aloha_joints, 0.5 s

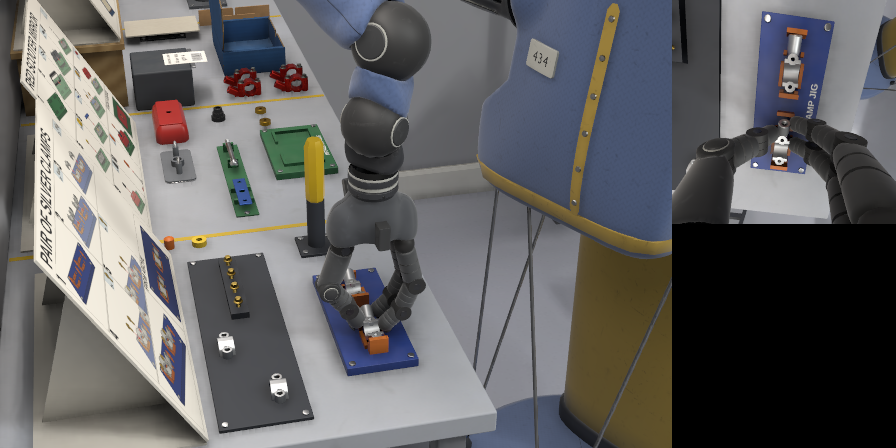R joints 119 11 -112 119 -65 18 37, 576 75 40, 0 -4 -100, -93 36 -1, 12, tips 0 -18 176, 15 16 178, -15 17 178. Torso joints 515. Base. Camera 1288 977 813, -52 -70 -49, -80 60 -2
[2.071, 0.185, -1.958, 2.081, -1.127, 0.306, 0.651, 0.08, 0.000, -0.018, 0.176, 0.015, 0.016, 0.178, -0.015, 0.017, 0.178, 0.515, 0.000, 0.000, 0.000]

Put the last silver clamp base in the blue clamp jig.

[2.069, 0.185, -1.959, 2.084, -1.126, 0.301, 0.653, 0.00, 0.000, -0.014, 0.175, 0.015, 0.013, 0.177, -0.015, 0.013, 0.177, 0.515, 0.000, 0.000, 0.000]
